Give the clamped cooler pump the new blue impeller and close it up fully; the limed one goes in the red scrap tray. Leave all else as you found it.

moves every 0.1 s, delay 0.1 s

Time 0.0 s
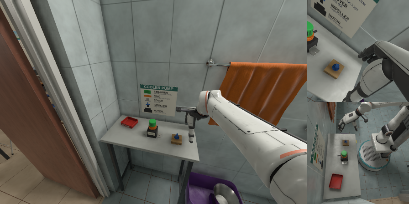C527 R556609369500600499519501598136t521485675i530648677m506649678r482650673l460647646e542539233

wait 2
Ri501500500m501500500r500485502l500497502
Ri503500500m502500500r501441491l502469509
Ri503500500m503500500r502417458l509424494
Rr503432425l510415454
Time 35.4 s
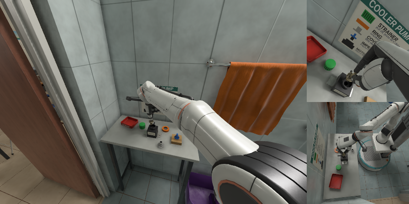C527 R496607400501600506521494598000t521552676i523580678m509564589r486561579l469559572e535540270

R455499523500496500500i501493498
R454499525501495501500
R454499524501495501500
R454499524501495501500
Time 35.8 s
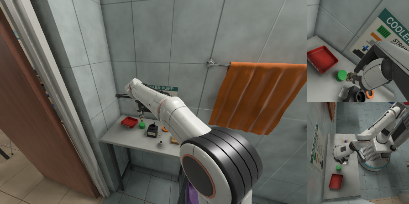C527 R476607411502600505514495599000t521552676i523580678m509564589r486561579l469559572e525547285

R454501524501495501500
R455505524501495501500
R464515519501496501500
R473525514
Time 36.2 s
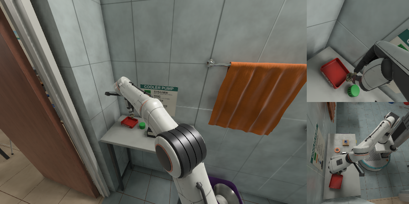C527 R457609421502600505508495600000t521552676i523580678m509564589r486561579l469559572e513559298

R486525508
R495518503
R500508499501499501500
R501501499501499501500
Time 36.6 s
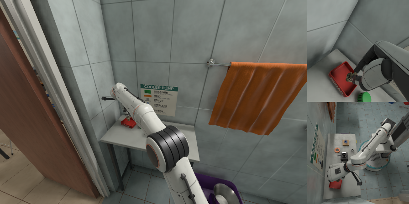C527 R451619424501600505506495600000t521552676i523580678m509564589r486561579l469559572e511562300

hold
hold
R501507499
R501515499
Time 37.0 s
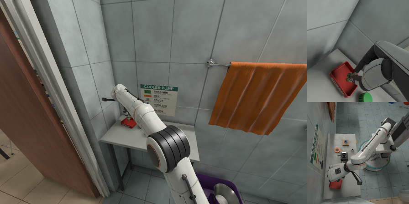C527 R451619424500600506506494600000t521552676i523580678m509564589r486561579l469559572e511561300

R501519499
R501517499
R501512498
R501507499t501507499
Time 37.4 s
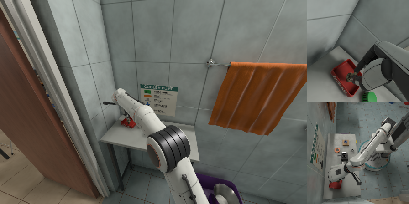C527 R451627424501600506506494600000t521552676i523580678m509564589r486561579l469559572e511561300

R501501499
R501500499
hold
hold
